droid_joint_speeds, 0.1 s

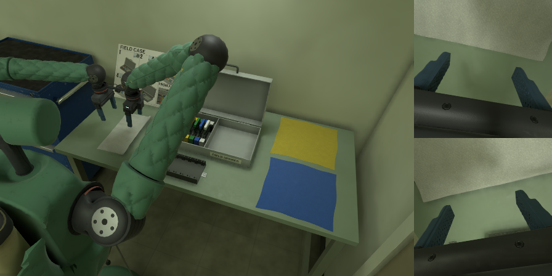R joints 131 16 -130 113 -56 51 160, 647 54 963, -1 8 -100, 100 4 0, 90. L joints 107 54 -103 123 100 -81 -20, 641 195 964, 1 -9 -100, -100 -4 0, 91. Torso joints 564. Base. Camera -252 -603 1835, 70 22 -68, 33 -94 3

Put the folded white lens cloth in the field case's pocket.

[-0.08, -0.08, -0.05, -0.01, -0.07, -0.11, 0.06, 0.18, -0.07, -0.13, -0.09, -0.03, -0.07, 0.06, 0.16, 0.18, -0.001, 0.000, 0.000, 0.00]
